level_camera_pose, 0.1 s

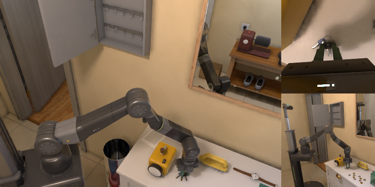R 261 1231 790, 0 100 0, 97 0 23, 22. Camera 1247, 1 65 76, 100 -2 0
R565808447500600500597500523022

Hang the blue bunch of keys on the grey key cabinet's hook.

R565807447500600500597500523000
